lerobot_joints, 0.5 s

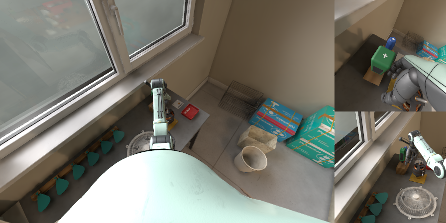R joints 3 29 74 -7 -90 53, 702 -22 131, -14 38 -91, 55 -74 -40, 56, tips 20 19 149, 30 94 150, 8 93 150, -13 48 80. Torso joints 766. Base. Head -8 56. Camera 101 -9 935, 56 -7 -83, -13 -99 0
{"j1.pos": 3.1, "j2.pos": 29.1, "j3.pos": 74.3, "j4.pos": -7.2, "j5.pos": -90.4, "j6.pos": 52.9, "grip.pos": 48, "thumb_x.pos": 19.7, "thumb_y.pos": 18.8, "thumb_z.pos": 148.8, "index_x.pos": 30.5, "index_y.pos": 93.7, "index_z.pos": 150.1, "middle_x.pos": 8.1, "middle_y.pos": 93.5, "middle_z.pos": 149.9, "ring_x.pos": -13.4, "ring_y.pos": 48.3, "ring_z.pos": 80.2, "t1.pos": 766.3, "forward.pos": 0.0, "left.pos": 0.0, "turn_left.pos": 0.0, "pan.pos": -7.5, "tilt.pos": 55.9}

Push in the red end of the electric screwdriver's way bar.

{"j1.pos": 1.9, "j2.pos": 31.1, "j3.pos": 70.9, "j4.pos": -7.4, "j5.pos": -89.1, "j6.pos": 54.1, "grip.pos": 48, "thumb_x.pos": 19.6, "thumb_y.pos": 19.1, "thumb_z.pos": 148.8, "index_x.pos": 31.2, "index_y.pos": 93.9, "index_z.pos": 150.1, "middle_x.pos": 8.2, "middle_y.pos": 93.6, "middle_z.pos": 149.9, "ring_x.pos": -13.4, "ring_y.pos": 48.5, "ring_z.pos": 80.6, "t1.pos": 766.3, "forward.pos": 0.0, "left.pos": 0.0, "turn_left.pos": 0.0, "pan.pos": -7.7, "tilt.pos": 56.0}
